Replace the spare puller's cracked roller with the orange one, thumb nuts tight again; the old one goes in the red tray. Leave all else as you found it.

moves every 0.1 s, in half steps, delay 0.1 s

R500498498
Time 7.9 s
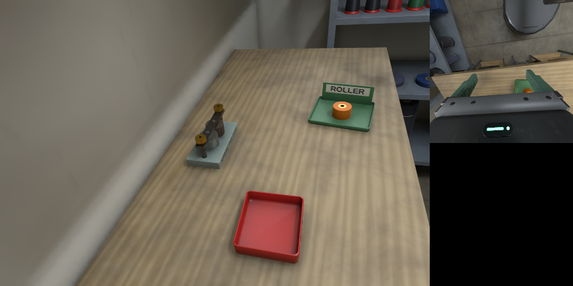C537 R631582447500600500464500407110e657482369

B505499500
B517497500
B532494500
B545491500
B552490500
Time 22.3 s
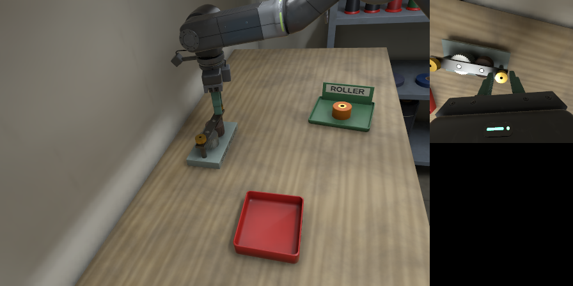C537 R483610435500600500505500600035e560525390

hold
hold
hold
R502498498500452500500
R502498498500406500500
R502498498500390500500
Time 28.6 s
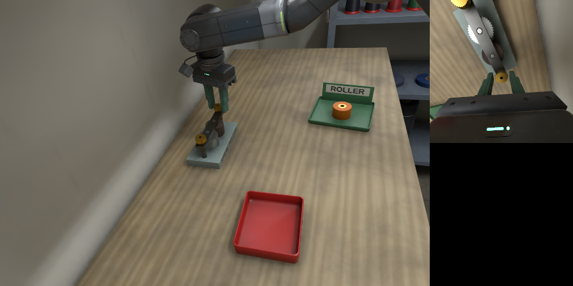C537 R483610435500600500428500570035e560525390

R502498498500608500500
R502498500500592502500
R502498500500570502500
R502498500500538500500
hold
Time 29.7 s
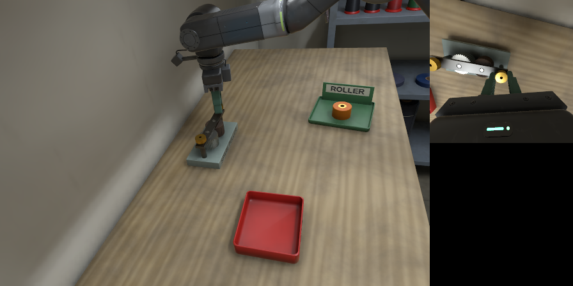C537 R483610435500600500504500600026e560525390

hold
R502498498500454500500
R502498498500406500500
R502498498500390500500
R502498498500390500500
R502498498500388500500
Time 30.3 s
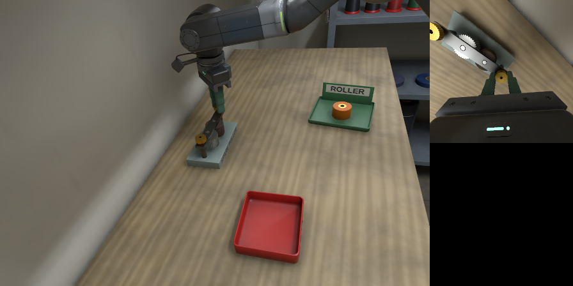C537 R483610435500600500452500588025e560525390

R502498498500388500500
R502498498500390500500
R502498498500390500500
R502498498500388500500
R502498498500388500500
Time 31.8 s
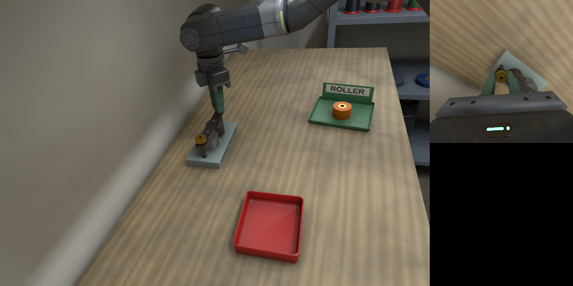C537 R483610435500600500548500412025e560524390

R504498498500388500500
R504498500500390500500
R502498500500390498500
R502498500500388500500
R502498500500388500500
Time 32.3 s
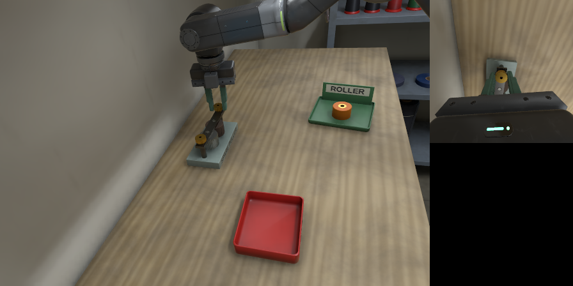C537 R483610435500600500600500497025e560525390

R502498500502392500500
R502498500500410500500
R502498500500432500510
R502498498500460500500
hold
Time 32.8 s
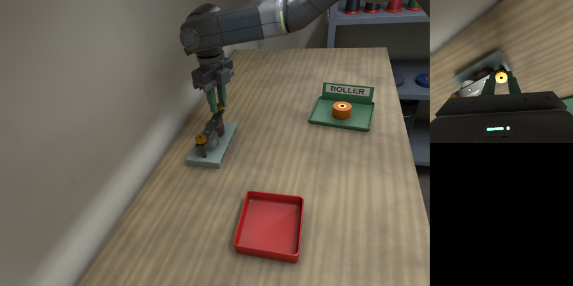C537 R483610435500600500565500576025e560525390

hold
hold
hold
R502498500502546500500
R502498500500594500500
R502498500500610500500
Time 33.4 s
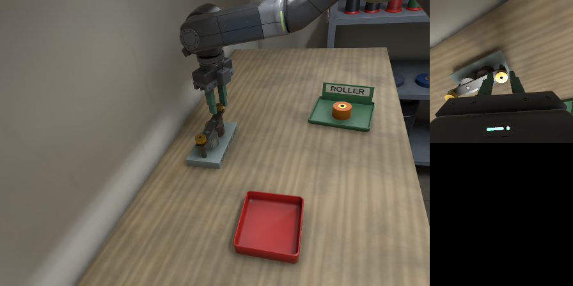C537 R483610435500600500571500571035e560525390

R502500500500610500500
R502500498500612500500
R502498498500612500500
R502498500500610500500
R502498500502610500500
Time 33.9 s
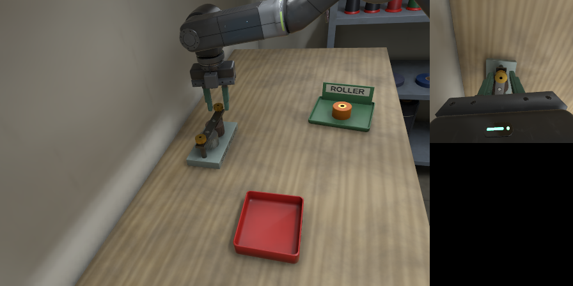C537 R483610435500600500597500475035e560525390

R502498500502612500500
R502498498500612502500
R502498500500610502500
R502498500500610500500
R500498498500612500500
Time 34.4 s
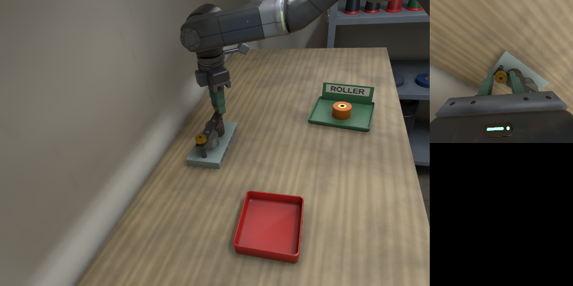C537 R483610435500600500527500404035e560524390

R502498498500612500500
R502498500500610502500
R502498500500610502500
R502498500500612500500
R502498498500612500500
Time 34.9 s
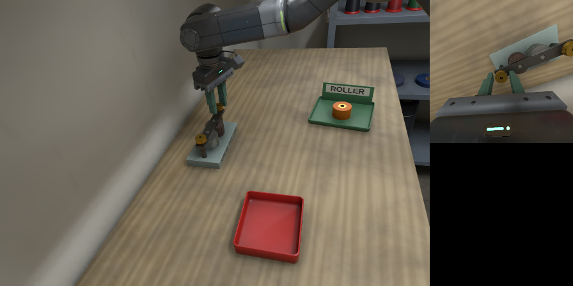C537 R483610435500600500430500428035e560524390

R502500498500610502500
R502498500500610502500
R502498500500612500500
R502498500500612500500
R502500498500610502500
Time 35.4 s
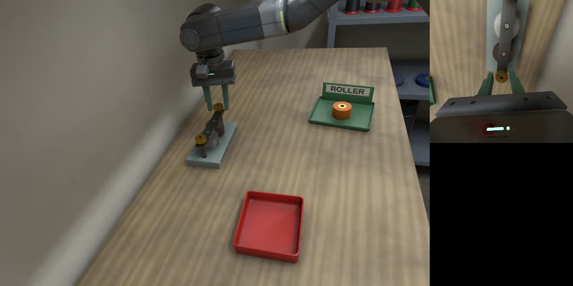C537 R483610435500600500403500525035e560525390

R502498498500610502500
R502498500500612500500
R502498500500608500500
R502500500500590500500
R502498498500568502500
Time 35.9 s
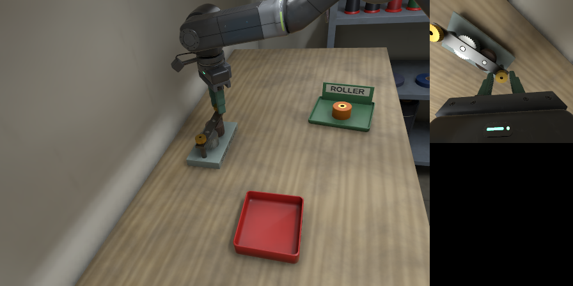C537 R483610435500600500472500596035e560525390

R502498498500538500500
R502496500500514500500
hold
R502498500500500500465
hold
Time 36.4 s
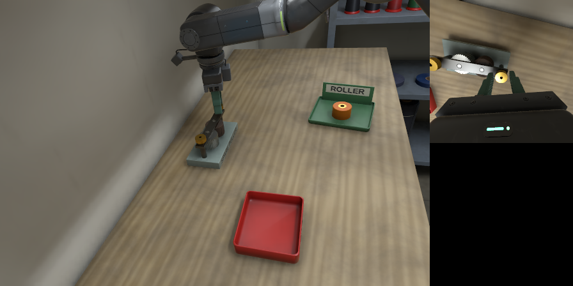C537 R483610435500600500505500600035e560525390

hold
hold
hold
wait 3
R502498498500452500500
R502498498500406500500
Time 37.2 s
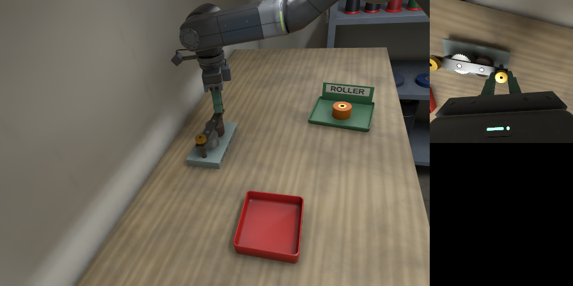C537 R483610435500600500504500600026e560525390

R502498498500390500500
R502498498500390500500
R502498498500390500500
R502498498500388500500
R502498498500388500500
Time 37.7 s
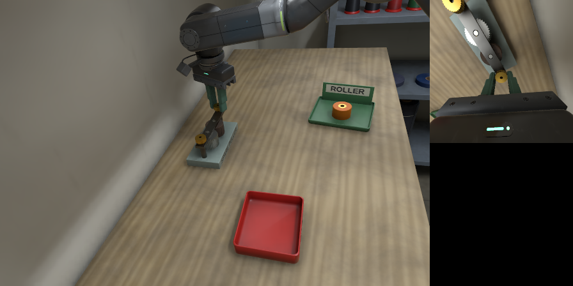C537 R483610435500600500420500561026e560525390

R502498498500390500500
R502498498500390500500
R502498496500388500500
R502498496500388498500
R504498496500388498500
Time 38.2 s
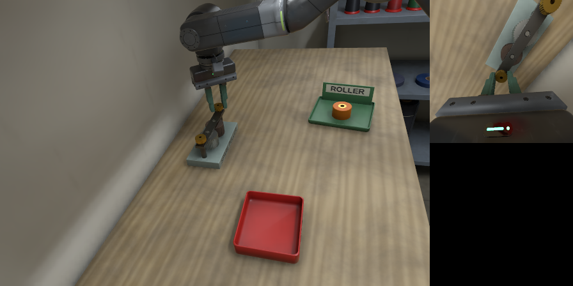C537 R483610435500600500408500461026e560524390

R504498498500388500500
R504498498500390498500
R504498498500390498500
R504498498500388498500
R504498498500388500500
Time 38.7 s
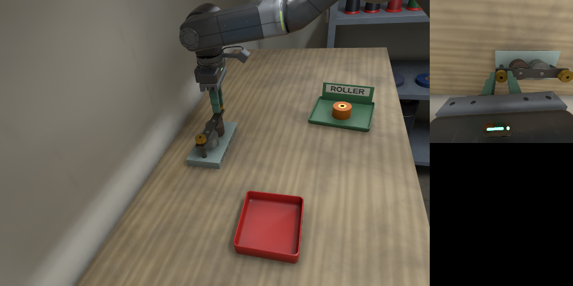C537 R483610435500600500487500401026e560525390

R504498498500390500500
R504498498502390498500
R504498498502388498500
R504498500500388500500
R504498500500388500500
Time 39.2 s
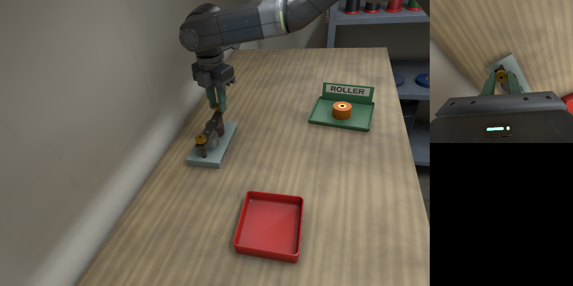C537 R483610435500600500579500439026e560525390

R504498500500390500500
R502498500500390500500
R502498500500388498500
R502498500500392500500
R502498500500408500500
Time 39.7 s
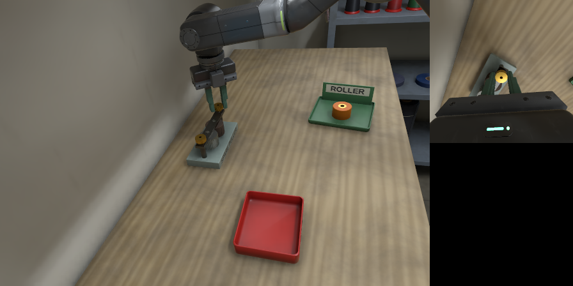C537 R483610435500600500592500538026e560525390

R502498500502430500510
R502500500502462500500
R502500500500488500500
hold
hold
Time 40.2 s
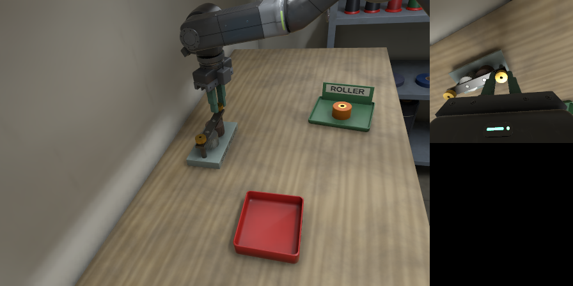C537 R483610435500600500561500580026e560524390

hold
hold
hold
R502498498500546500500
R502498498500592500500
R502498500500610500500
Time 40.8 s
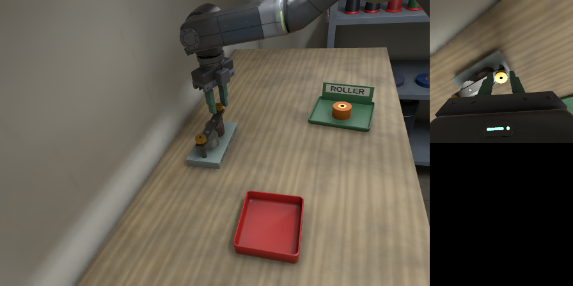C537 R483610435500600500578500563036e560525390

R502498500500612500500
R502498500500612500500
R502498498502610500500
R502498498502610500500
R500498498500612502500
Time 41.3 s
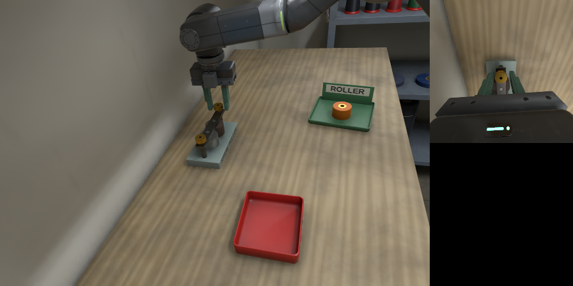C537 R483610435500600500594500465036e560525390

R502498500500612502500
R502498500500610500500
R502498500500610500500
R502498500500612500500
R502498500500612500500
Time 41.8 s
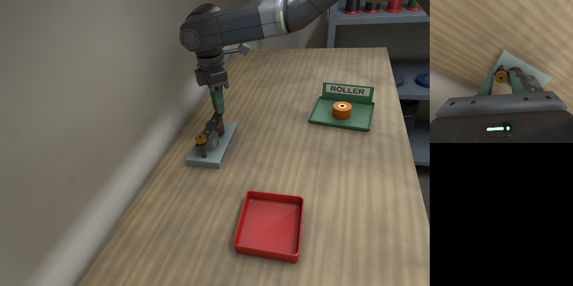C537 R483610435500600500517500401036e560525390

R502498498500610502500
R502500498500610502500
R502498498500612500500
R502498500500612500500
R502498500500610502500
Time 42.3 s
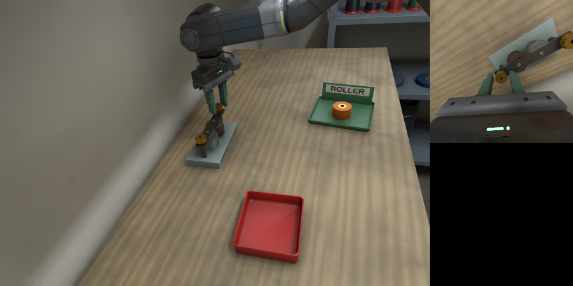C537 R483610435500600500423501436036e560525390

R502498500500610502500
R502498500500612500500
R502500498500612500500
R502500498500610502500
R502498500500610502500
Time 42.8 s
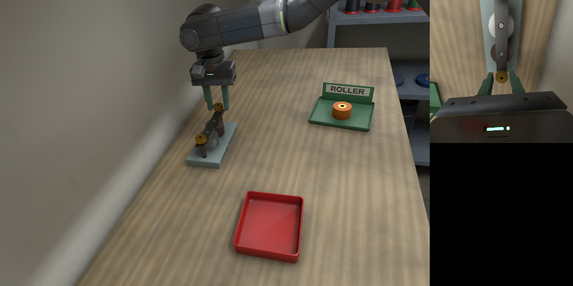C537 R483610435500600500406500535036e560525390

R502496500500612500500
R500498500500612500500
R500498498500608502500
R502498498500590502500
R502498500500568500500
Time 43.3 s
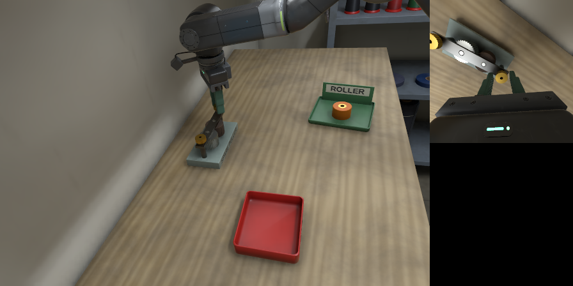C537 R483610435500600500480500598036e560525390

R502500500500538500500
hold
R502498498500502500500
R502498498500500500464
hold
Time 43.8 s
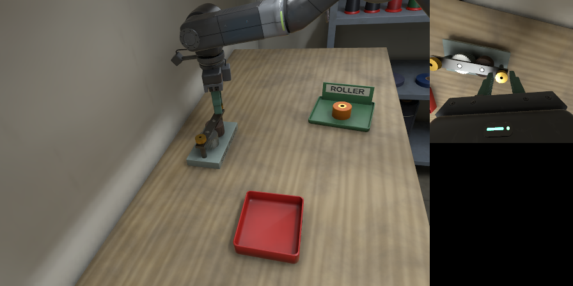C537 R483610435500600500505500600036e560525390

hold
hold
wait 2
R502498498500454500500
R502498498500408500500
R502498498500392500500
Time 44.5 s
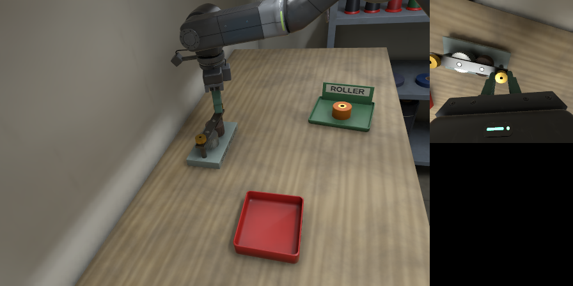C537 R483610435500600500491500600026e560525390

R502498498500392500500
R502498498500392500500
R502498498500392500500
R502498498500390500500
R502498498500390498500
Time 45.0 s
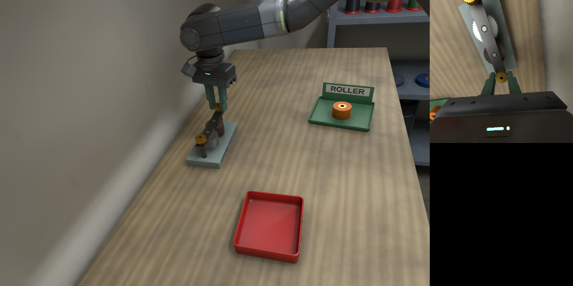C537 R483610435500600500411500545026e560524390

R502498498500392498500
R502498498500392500500
R502498498500390500500
R502498498500390498500
R504498498500392500500
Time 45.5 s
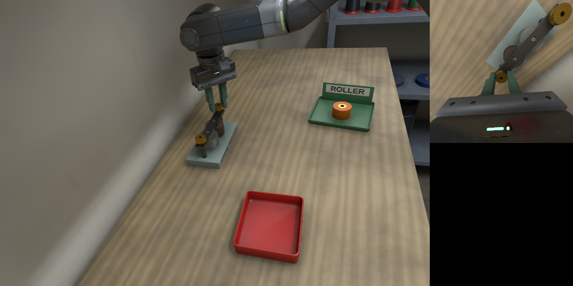C537 R483610435500600500415500447026e560525390

R504498498500392500500
R504496498502390498500
R504496498500390498500
R504494498500392498500
R504492498502394500500
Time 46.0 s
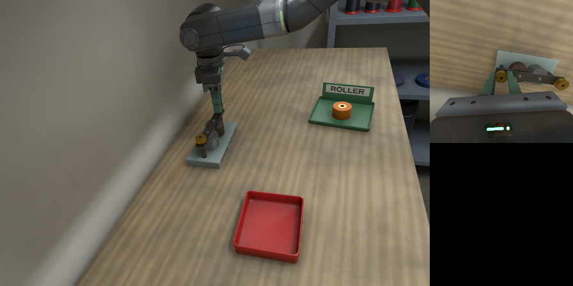C537 R483610435500600500502500400026e560525390

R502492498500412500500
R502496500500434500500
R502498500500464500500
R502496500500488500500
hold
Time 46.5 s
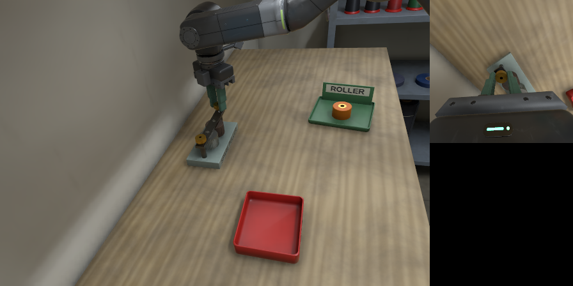C537 R483609435500600500566500425026e560524390

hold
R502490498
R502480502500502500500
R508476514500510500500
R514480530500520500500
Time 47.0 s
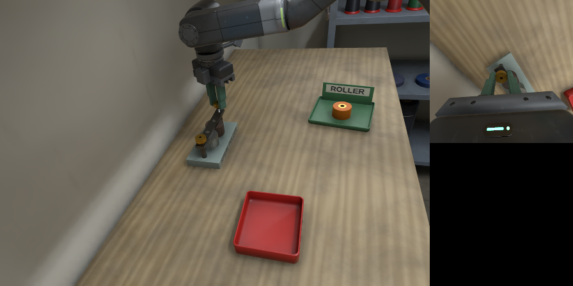C537 R483607435500600500566500425026e561524390

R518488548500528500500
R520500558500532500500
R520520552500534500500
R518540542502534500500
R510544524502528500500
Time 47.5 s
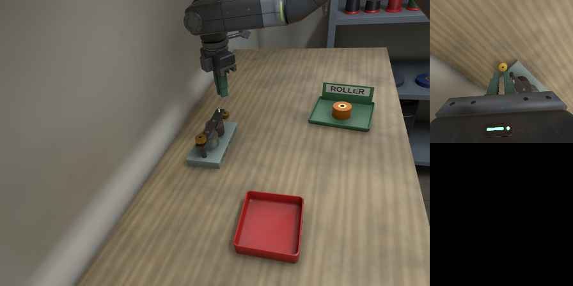C537 R487606447500600500545500411000e562526396

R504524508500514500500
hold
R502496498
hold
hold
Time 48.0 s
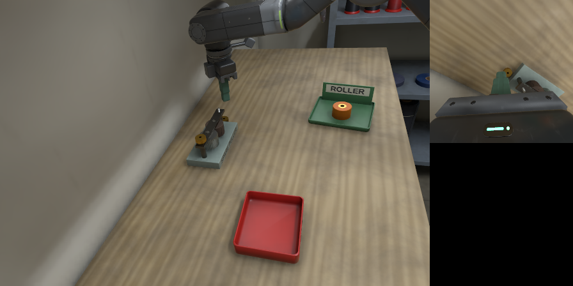C537 R489612450500600500533500406000e561528398

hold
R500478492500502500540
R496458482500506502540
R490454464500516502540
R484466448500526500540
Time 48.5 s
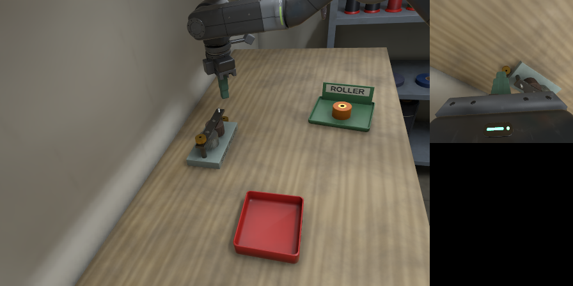C537 R488608449500600500532500405000e562526397

R479478438500532500538
R477490432500534500500
R477494432500534500500
R477496432500534500500
R479498432500534500500
